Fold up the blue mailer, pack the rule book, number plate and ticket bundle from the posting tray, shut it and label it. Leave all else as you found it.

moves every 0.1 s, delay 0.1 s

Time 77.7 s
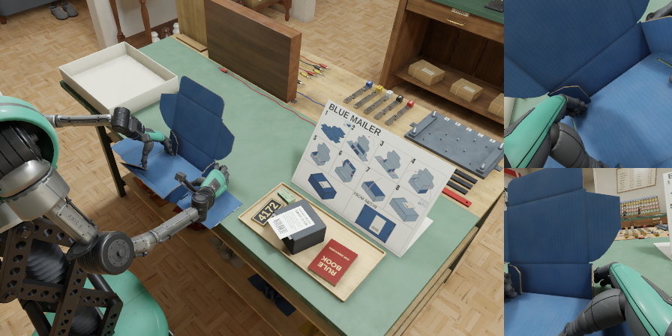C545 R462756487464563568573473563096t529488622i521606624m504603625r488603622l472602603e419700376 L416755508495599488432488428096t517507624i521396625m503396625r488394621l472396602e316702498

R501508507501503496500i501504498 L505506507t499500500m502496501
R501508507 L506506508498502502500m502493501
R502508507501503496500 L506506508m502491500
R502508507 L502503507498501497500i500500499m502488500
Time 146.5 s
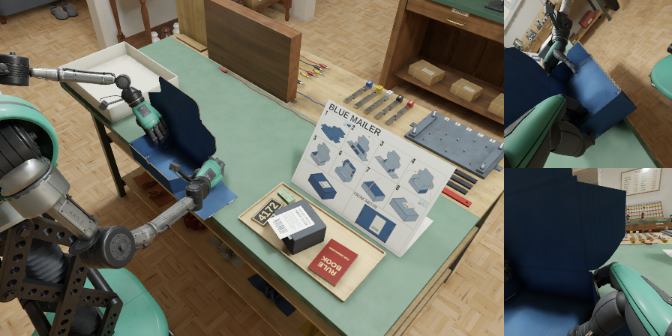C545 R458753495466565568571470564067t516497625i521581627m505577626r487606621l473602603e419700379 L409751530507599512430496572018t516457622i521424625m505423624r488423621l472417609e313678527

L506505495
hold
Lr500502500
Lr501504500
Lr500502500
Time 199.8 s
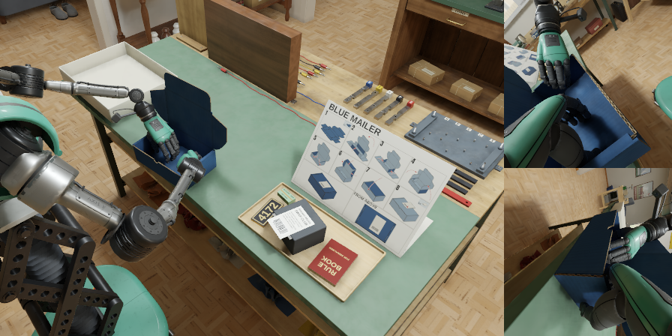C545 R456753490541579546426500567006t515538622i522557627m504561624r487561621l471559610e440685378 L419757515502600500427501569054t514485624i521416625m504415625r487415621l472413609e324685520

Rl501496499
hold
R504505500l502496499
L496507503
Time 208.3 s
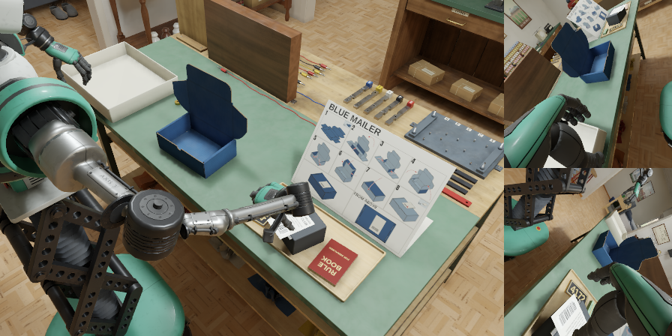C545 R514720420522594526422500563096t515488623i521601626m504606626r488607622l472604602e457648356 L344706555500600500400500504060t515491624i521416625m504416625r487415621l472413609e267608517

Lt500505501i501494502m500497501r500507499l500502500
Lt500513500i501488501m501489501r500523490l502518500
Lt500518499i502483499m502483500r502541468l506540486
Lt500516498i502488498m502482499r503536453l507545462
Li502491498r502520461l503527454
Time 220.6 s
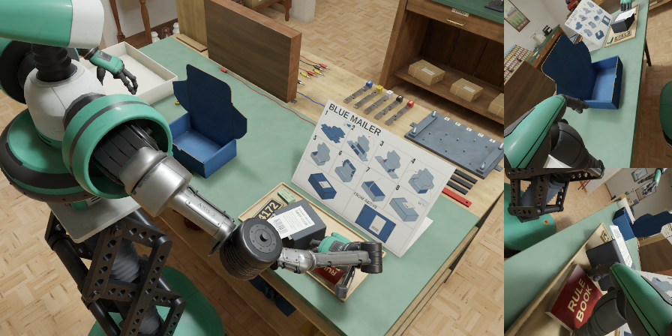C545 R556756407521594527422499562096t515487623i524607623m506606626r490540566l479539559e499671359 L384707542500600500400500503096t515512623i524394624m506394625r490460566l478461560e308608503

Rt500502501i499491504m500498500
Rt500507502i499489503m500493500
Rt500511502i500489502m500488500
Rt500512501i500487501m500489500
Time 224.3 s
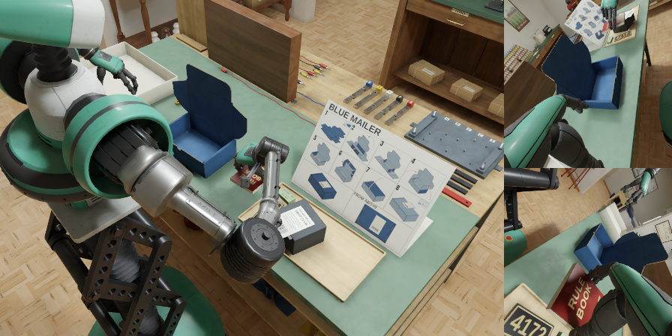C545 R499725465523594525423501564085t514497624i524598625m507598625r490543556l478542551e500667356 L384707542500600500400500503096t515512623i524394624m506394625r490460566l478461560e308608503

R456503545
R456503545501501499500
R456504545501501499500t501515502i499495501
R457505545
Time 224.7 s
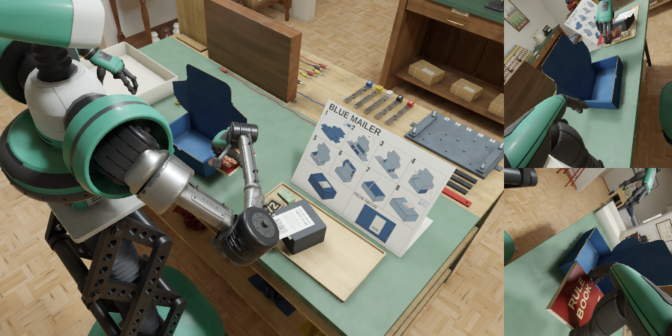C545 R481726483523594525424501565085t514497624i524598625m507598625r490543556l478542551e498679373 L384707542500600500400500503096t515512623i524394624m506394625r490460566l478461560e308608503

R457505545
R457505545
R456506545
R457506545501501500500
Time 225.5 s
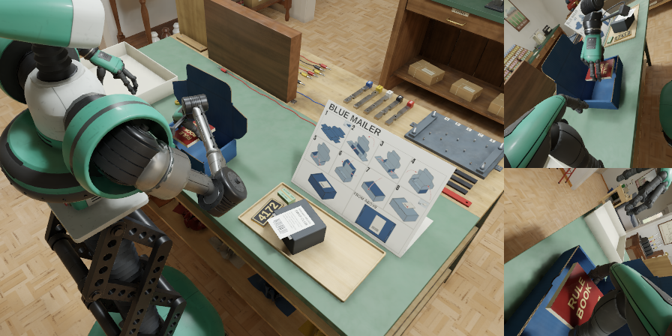C545 R446731520523594524426501567085t515498625i523599625m506598625r490543556l478542551e481691413 L384707542500600500400500503096t515512623i524394624m506394625r490460566l478461560e308608503

hold
hold
hold
hold
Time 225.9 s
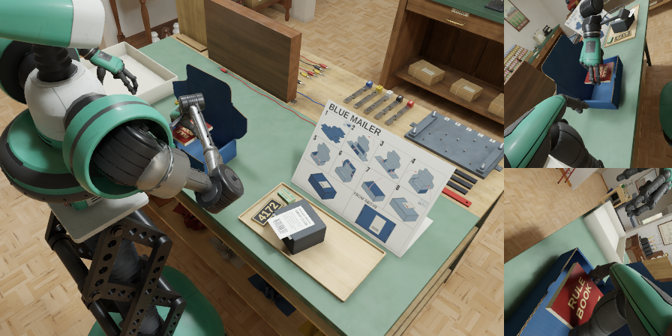C545 R446731521523594525426501567086t515498625i523599625m506598625r490543556l478542551e479691416 L384707542500600500400500503096t515512623i524394624m506394625r490460566l478461560e308608503

R504519502500499499500
R507538504
R507546503500499500500
R504541502
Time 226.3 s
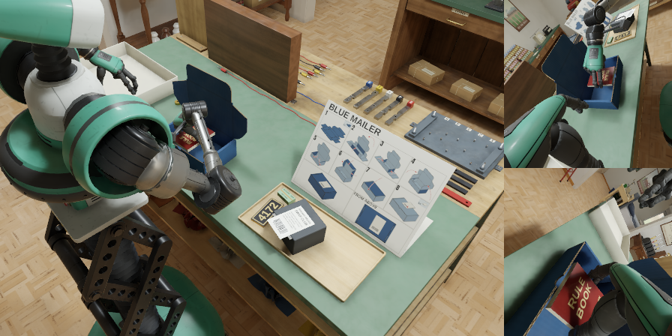C545 R447741522524594525425502566086t515498625i523599625m506598625r490543556l478542551e478692416 L384707542500600500400500503096t515512623i524394624m506394625r490460566l478461560e308608503

R503535501
R501529500
R501522499
R500515499
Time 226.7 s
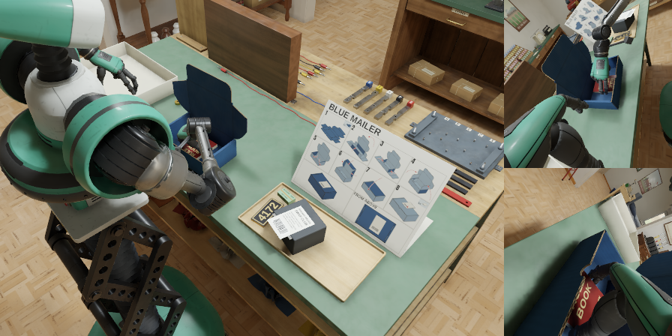C545 R448755522523594525425501566086t515498625i523599625m506598625r490543556l478542551e474694416 L384707542500600500400500503096t515512623i524394624m506394625r490460566l478461560e308608503

R501510499
hold
hold
Rt499514501i502494501m500492501
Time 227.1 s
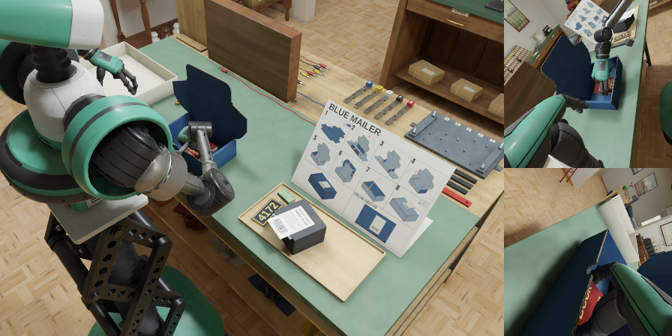C545 R448756522522594527425498566086t515498625i522599625m506598625r490543556l478542551e474694416 L384706541500600500400500503096t515512623i524394624m506394625r490460566l478461560e308608503

R500500502500500500500
L500500501
hold
hold
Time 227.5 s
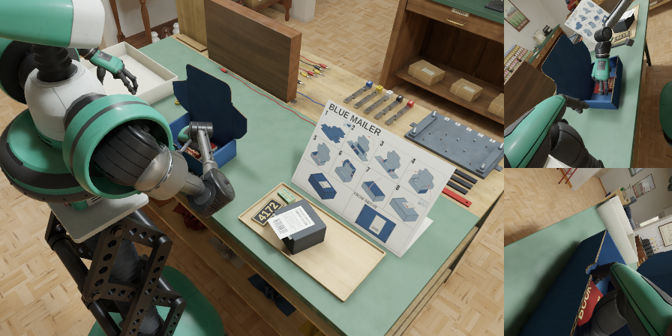C545 R448756523520594528424497565085t514497625i523598625m506598626r490543556l478542551e474694415 L384707542500600500400500503096t515512623i524394624m506394625r490460566l478461560e308608503

hold
R500499500500500500500
hold
hold
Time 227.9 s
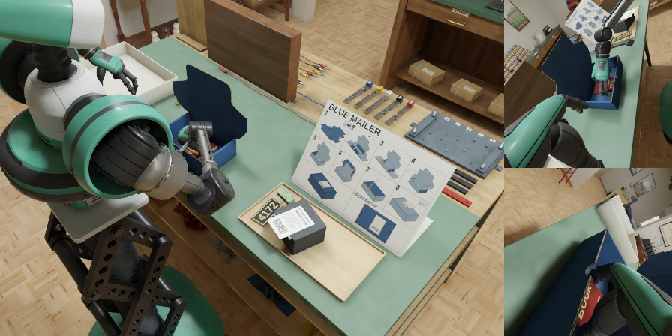C545 R448756523521594528425497566085t514498625i524599625m506598626r490543556l478542551e474694416 L384707542500600500400500503096t515512623i524394624m506394625r490460566l478461560e308608503

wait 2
R500500500t500508501i500497501m500495500
Rt500501500i500499500m500499500
Rt500499500i500501500m500501500
Rt500499500i500502500m500502500
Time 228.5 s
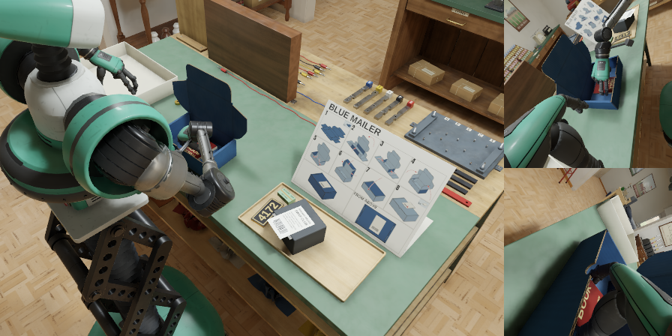C545 R448756523521594528425497566087t515496624i524599625m506598626r490543556l478542551e474694416 L384707542500600500400500503096t515512623i524394624m506394625r490460566l478461560e308608503

Rt500499500i500503500m500502500
Rt500498500i500503500m500503500
Rt500494499i500505499m500506500r500499502l500499501
Rt500494499r500498506l501498505
Rr500499505l500499504
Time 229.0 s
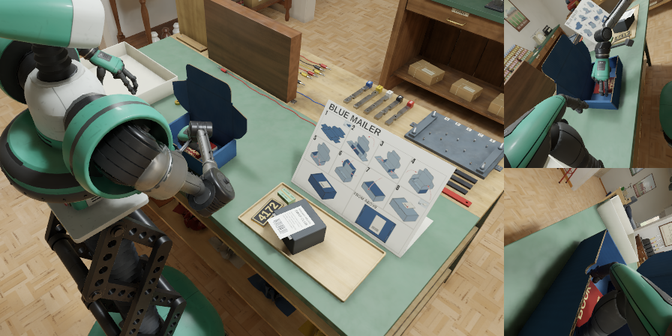C545 R448756523521594528425497566096t514493624i524604625m506603626r490543556l478541551e474694416 L384707542500600500400500503096t515512623i524394624m506394625r490460566l478461560e308608503

Rt501498499r500499503l500499503
Rm500501499r500500502l500500502
Rr500500502
Rt500499500r500500502l501500502
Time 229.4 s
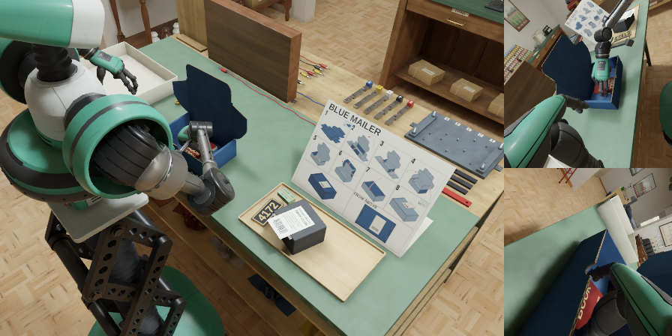C545 R448756523521594528425497566096t515489623i524606624m507606626r490541561l478540556e474694416 L384707542500600500400500503096t515512623i524394624m506394625r490460566l478461560e308608503

Rr500500502
Rr500500502l500500502
Rr500500502l500500502
hold
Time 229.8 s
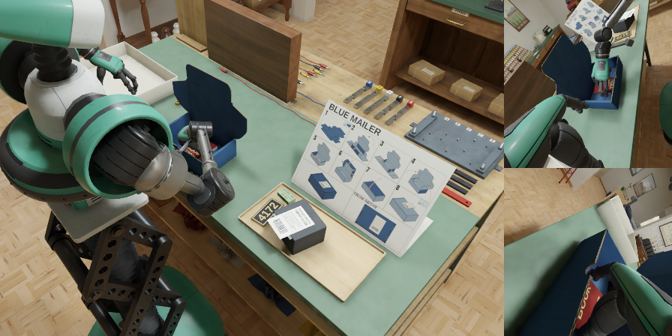C545 R448756523521594528425497566096t515487623i524606624m507606625r490541564l478540558e474694416 L384707542500600500400500503096t515512623i524394624m506394625r490460566l478461560e308608503

Rr500499501
Rr500499501
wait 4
R499499500498500497500
R499499501497500497500
R499499501498500498500
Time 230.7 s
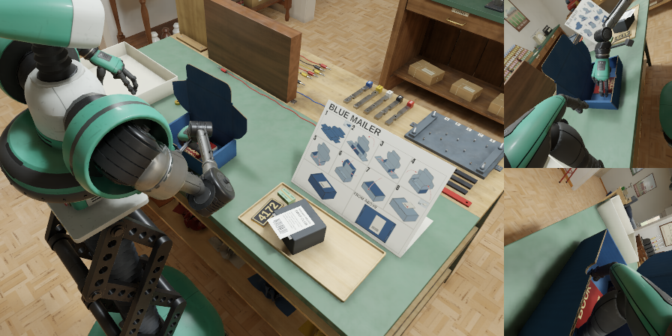C545 R448756523522594527425499566096t515488623i524606624m507606625r490540566l478540559e474694416 L384707542500600500400500503096t515512623i524394624m506394625r490460566l478461560e308608503

hold
hold
R501485497494500505500t500502501i500498501m500497500
R502468496488500510500t500508501i500492501m500491500
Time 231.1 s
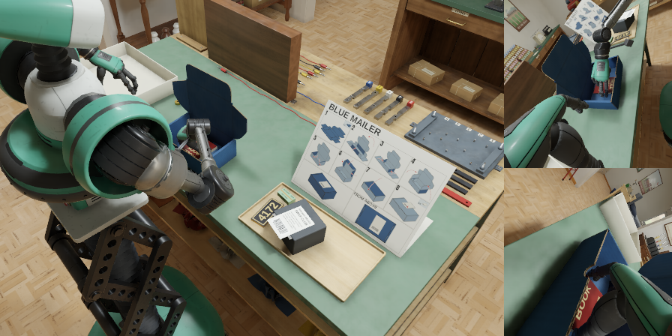C545 R448756523524594525425501566096t515488623i524606624m507606625r490540566l478540559e473694417 L384707542500600500400500503096t515512623i524394624m506394625r490460566l478461560e308608503

R502455498486500513500t500511501i500488501m500487500
R502454498486500513500t500512500i500487500m500487500
R508458491488500512500t500513500i500489500m500487500
R517467482490500509500t500506500i500499500m500497500
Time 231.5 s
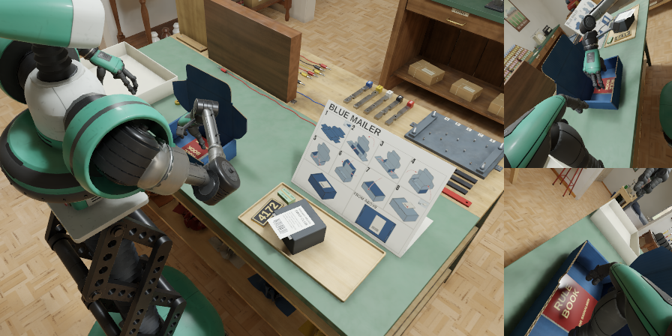C545 R448741521508599509424500565080t515499624i524594625m506594625r490540566l478540559e477689422 L384707542500600500400500503096t515512623i524394624m506394625r490460566l478461560e308608503

R532482468494500505500t500513500i500494500m500494500r500500499l501500499
R542492457497499502500t500503500i500498500m500498500r500500501l501499500
R548499450t500503500i500495500m500495500r500500501
R549500450499499501500t500505500i500497500r500500501
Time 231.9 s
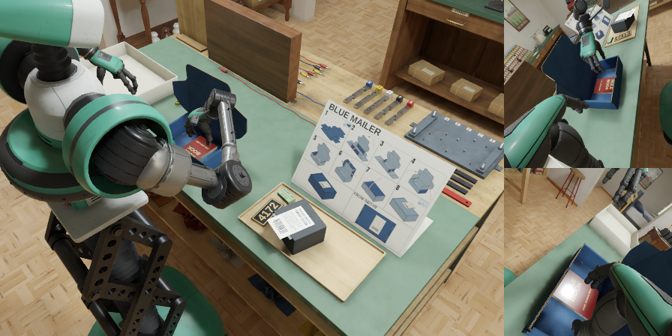C545 R459732510500600501424500565060t515511624i524587625m506586625r490540566l479539559e486687413 L384707542500600500400500503096t515512623i524394624m506394625r490460566l478461560e308608503

R549500450499499501500t501520498i499491500m500491499r500500498l500501498
R548500451499499501500t500502500i500499500m500499500r500500499l500501500
R548500451499499501500t500494500i501500500l500500501
R549500450i501503500r500500501
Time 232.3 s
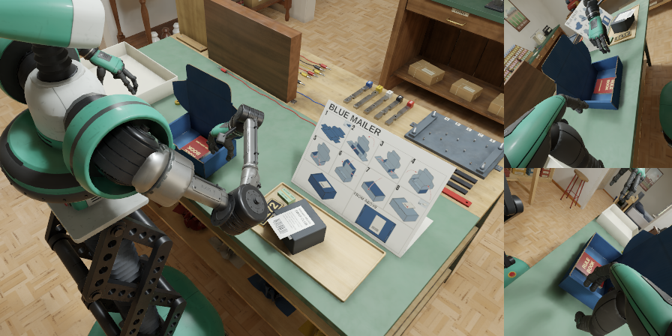C545 R478732489500600501423500564043t516522624i523580625m506580625r490540565l479540558e494686394 L384707542500600500400500503096t515512623i524394624m506394625r490460566l478461560e308608503

R549500450499498500500
R548500451
R546503453
R542507457499499501500
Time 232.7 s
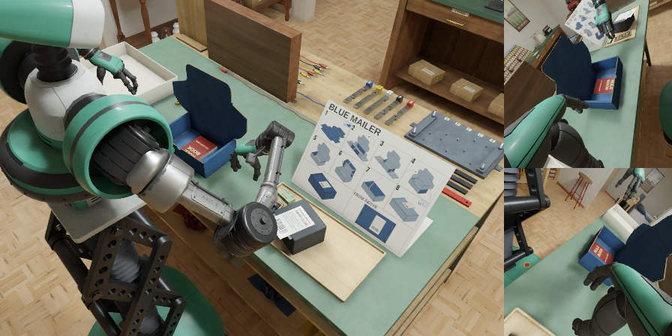C545 R498732469500600500422500562057t515511624i524583625m506583625r490540566l479539560e498681377 L384707542500600500400500503096t515512623i524394624m506394625r490460566l478461560e308608503

R529521470
R516532483
R506526494
hold
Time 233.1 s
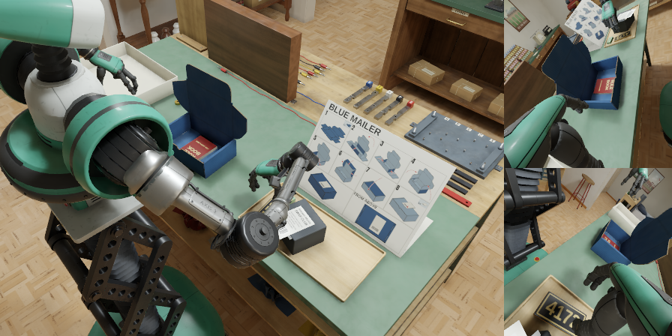C545 R511739456499600500421499562057t515511624i524583625m506583625r490540566l479539560e498679370 L384706541500600500400500503096t515512623i524394624m506394625r490460566l478461560e308608503

R499501500
R499500500
R500502499t500497500i500502500m500502500
R504514496t500496500i500503500m500504500
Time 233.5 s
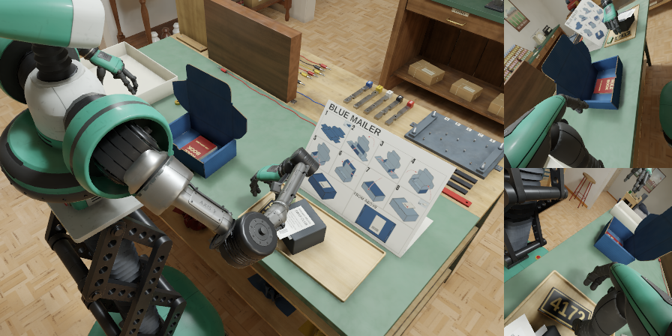C545 R511742455500600499421500562057t515511624i524583625m506583625r490540566l479539560e497680370 L384707542500600500400500503096t515512623i524394624m506394625r490460566l478461560e308608503

R507527493501500499500e498504503
R506531495
R503525498
R500515499
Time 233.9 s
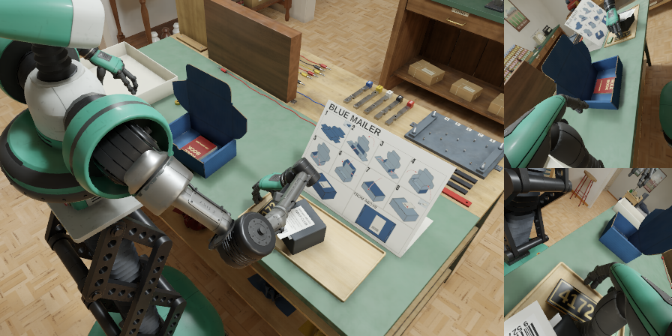C545 R513751453500600500421500562064t515507624i524586625m507587625r490540566l479539560e496681372 L384707542500600500400500503096t515512623i524394624m506394625r490460566l478461560e308608503

hold
R500501499
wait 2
R500502499
R500503499
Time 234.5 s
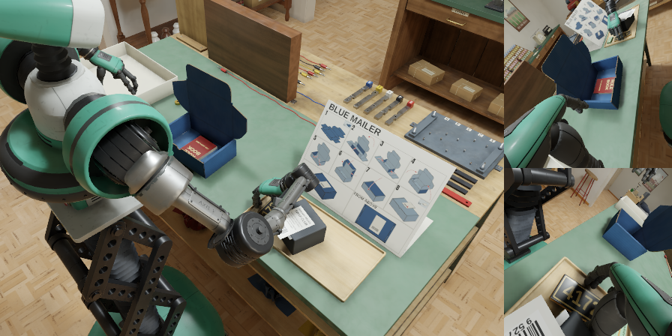C545 R513755453501600500421501561064t515508624i524586625m507587625r490540566l479539560e496682373 L384707542500600500400500503096t515512623i524394624m506394625r490460566l478461560e308608503

R500504499
R500504499t501499501m500501501
hold
R500504499
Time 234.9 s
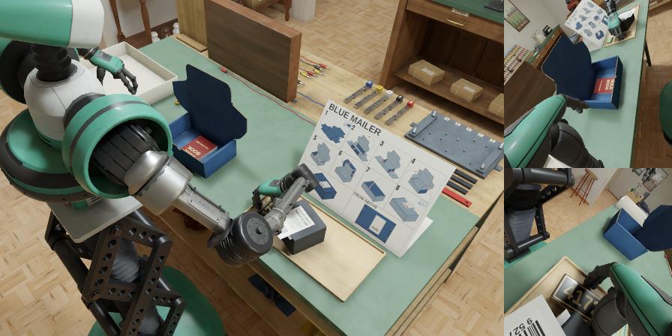C545 R513755453501600500421501562063t515507624i524586625m507585625r490540566l479539560e495683373 L384707542500600500400500503096t515512623i524394624m506394625r490460566l478461560e308608503

Rm499503501
hold
Rt500502500i499498500m499500500l500500499
R500503500t500509500i499495500m500496500r500500498l500500498
Rt501516499i499491500m500491499r500500497l501500497
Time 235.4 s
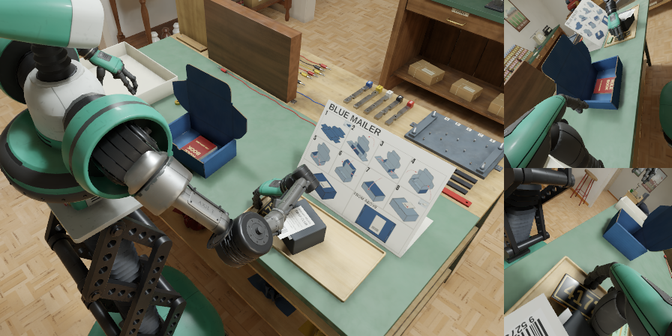C545 R513756453500600501421500561063t515507625i524585625m506585625r490540566l479539559e495683373 L384707542500600500400500503096t515512623i524394624m506394625r490460566l478461560e308608503

Rt501520498i499491500m500490499r500500497
R499504500t501519497i500490499m500489498r500500497l501501497
Rt501517496i500487498m500488498r500500497
Ri500487498m500487498r500500497l500500498
R500504499t500517497r500500497l500500498
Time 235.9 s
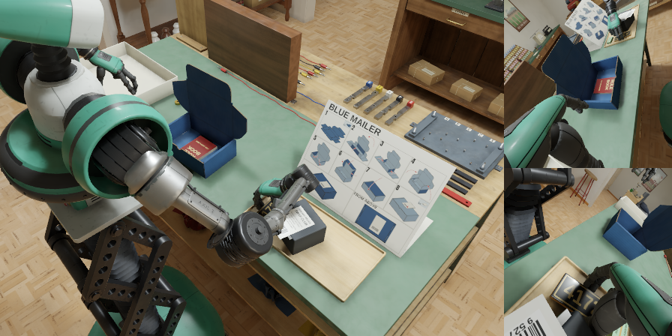C545 R513756454500600500421500562045t516517624i524578625m506577625r490540561l479540555e495683373 L384707542500600500400500503096t515512623i524394624m506394625r490460566l478461560e308608503

Rt500519497l500500498
R501505498t500518497i499490499r500501497l500501498
hold
hold
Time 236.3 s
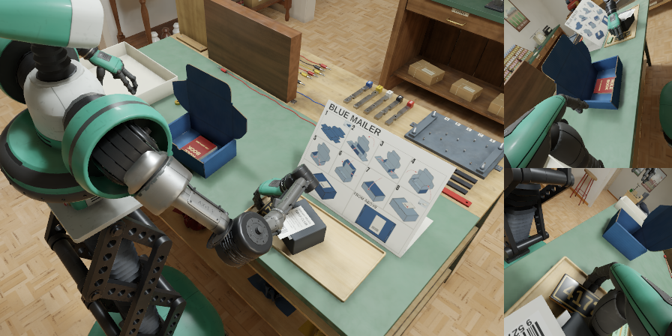C545 R513756454500600501421500562045t516517624i524577625m507576625r490540558l479540553e495683373 L384707542500600500400500503096t515512623i524394624m506394625r490460566l478461560e308608503

R501503499r500501499l500501499
R501501499
R501498499
R501495499t501519497r499501499l500501499
R500487499
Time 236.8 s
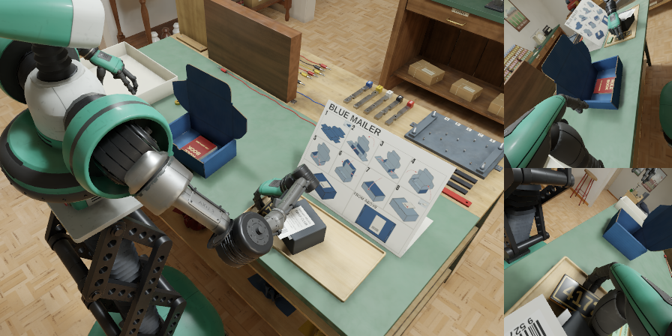C545 R513755453500600500421500562045t515516624i524576625m507576625r490541557l478541552e495683373 L384707542500600500400500503096t515512623i524394624m506394625r490460566l478461560e308608503

R500478500
R500464501
R499453502
R495452507499500501500
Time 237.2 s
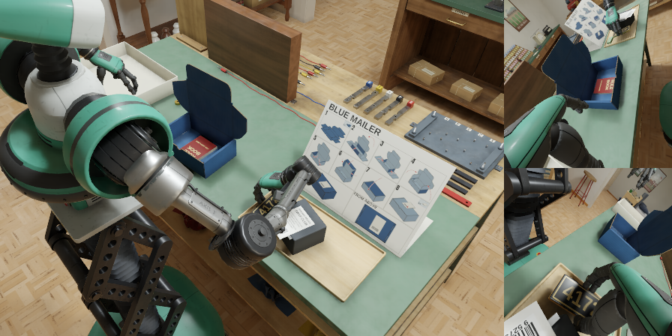C545 R513745453501600500421500562045t515516624i524576625m507576625r490542556l478542551e497680370 L384706542500600500400500503096t515512623i524394624m506394625r490460566l478461560e308608503

R488460514499500501500
R475475527
R464488538
R457497544500501500500
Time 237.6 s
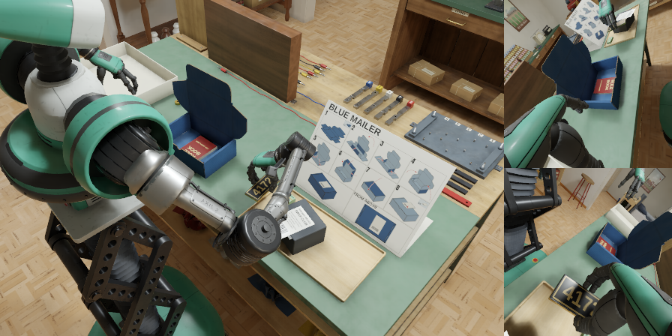C545 R506731461500600500421500562045t515516624i524576625m507576625r490542556l478542551e499677371 L384706541500600500400500503096t515512623i524394624m506394625r490460566l478461560e308608503

R456497546
R456498545500501500500
R457497545
R457498545501501500500e492508539
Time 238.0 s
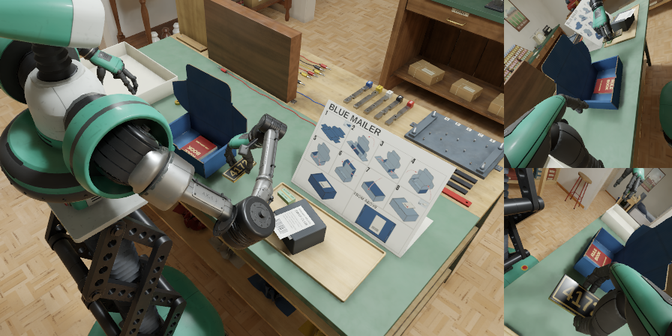C545 R488731480500600499422500563045t515516624i524576625m507576625r490542556l478542551e497683384 L384707542500600500400500503096t515512623i524394624m506394625r490460566l478461560e308608503

R457498546501501499500
R456498545
R456497545501501500500
R456497545
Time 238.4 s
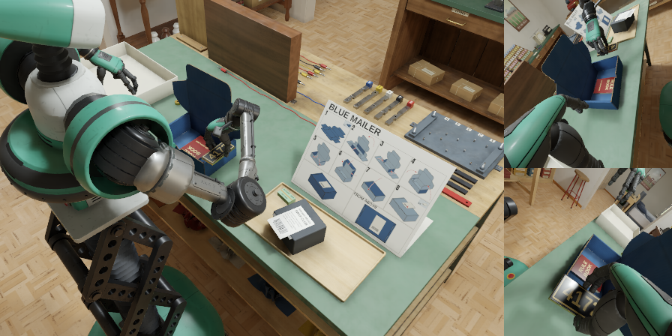C545 R471731499500600499423501563045t515516624i524576625m507576625r490542556l478542551e492686401 L384707542500600500400500503096t515512623i524394624m506394625r490460566l478461560e308608503

R457498545501501500500
R457498545501501499500
R460498542
R473498527501501500500
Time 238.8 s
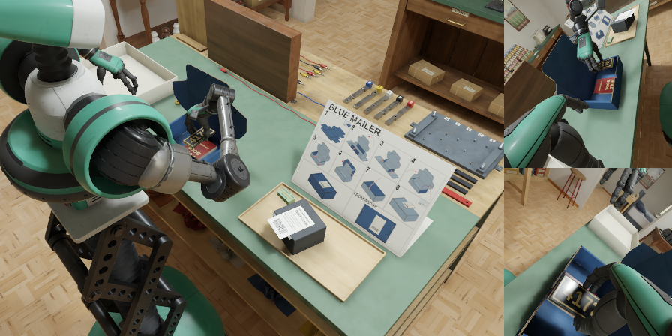C545 R453731517500600499424501564045t515516624i524576625m507576625r490542556l478542551e483686420 L384707542500600500400500503096t515512623i524394624m506394625r490460566l478461560e308608503

R490498510
hold
hold
hold
